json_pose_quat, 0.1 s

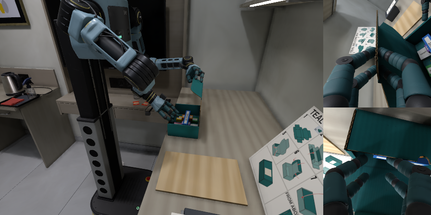R 363 -30 940, 79 0 -62, -12 98 -15, 30, tips 18 -23 131, 19 23 131, -19 23 131, -19 -23 131. L 463 118 1085, 33 -92 -19, -50 0 -87, 0, tips 19 6 129, 19 -6 131, -19 -5 130, -19 8 131. Base. Camera 486 -788 1389, -21 86 -46, 97 23 -2
{"right": {"position": [0.363, -0.030, 0.940], "rotation": [0.435, -0.089, 0.895, -0.041], "gripper": 0.030, "thumb": [0.018, -0.023, 0.131], "index": [0.019, 0.023, 0.131], "middle": [-0.019, 0.023, 0.131], "ring": [-0.019, -0.023, 0.131]}, "left": {"position": [0.463, 0.118, 1.085], "rotation": [0.046, 0.313, -0.706, 0.633], "gripper": 0.000, "thumb": [0.019, 0.006, 0.129], "index": [0.019, -0.006, 0.131], "middle": [-0.019, -0.005, 0.130], "ring": [-0.019, 0.008, 0.131]}, "base": [0.000, 0.000, 0.000]}

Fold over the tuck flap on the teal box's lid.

{"right": {"position": [0.363, -0.030, 0.937], "rotation": [0.436, -0.092, 0.894, -0.046], "gripper": 0.033, "index": [0.019, 0.026, 0.132]}, "left": {"position": [0.459, 0.118, 1.079], "rotation": [-0.030, 0.243, -0.708, 0.663], "thumb": [0.019, -0.012, 0.119], "index": [0.019, 0.027, 0.107], "middle": [-0.019, 0.025, 0.109], "ring": [-0.019, -0.026, 0.107]}}
